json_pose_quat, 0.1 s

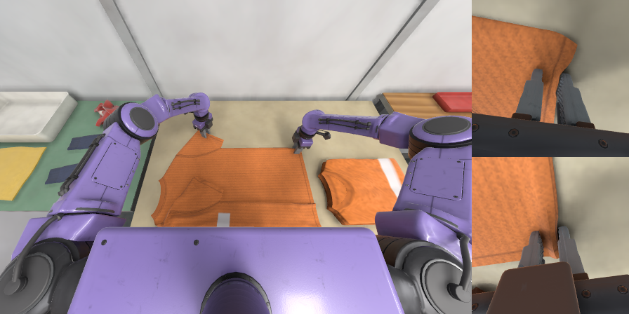R 524 -308 814, -4 0 -100, 100 0 -4, 22. L 622 162 814, -3 2 -100, 85 -52 -4, 22. Base. Head 0 62. Camera 112 0 1501, 47 0 -88, 0 -100 0
{"right": {"position": [0.524, -0.308, 0.814], "rotation": [0.013, -0.707, -0.707, 0.013], "gripper": 0.022}, "left": {"position": [0.622, 0.162, 0.814], "rotation": [0.017, -0.873, -0.488, 0.008], "gripper": 0.022}, "base": [0.000, 0.000, 0.000], "head": [0.001, 1.083]}

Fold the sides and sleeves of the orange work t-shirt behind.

{"right": {"position": [0.521, -0.308, 0.811], "rotation": [0.014, -0.706, -0.707, 0.013], "gripper": 0.017}, "left": {"position": [0.619, 0.164, 0.811], "gripper": 0.018}, "head": [-0.001, 1.082]}
